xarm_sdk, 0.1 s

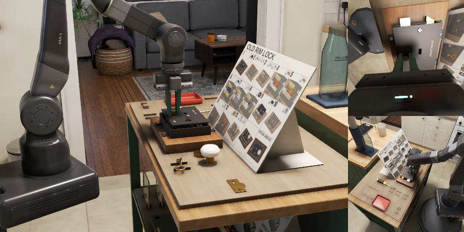R 406 -186 98, 0 0 -100, 91 -41 0, 15. Base. Camera -429 -1302 542, 57 76 -31, 80 -61 -2
arm.set_servo_cartesian([405.5, -186.3, 97.5, -179.8, 0.0, 65.5])
arm.set_gripper_position(117)
base.move(0.0, 0.0, 0.0)

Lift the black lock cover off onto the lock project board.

arm.set_servo_cartesian([405.4, -186.1, 113.7, -180.1, 0.1, 65.5])
arm.set_gripper_position(0)
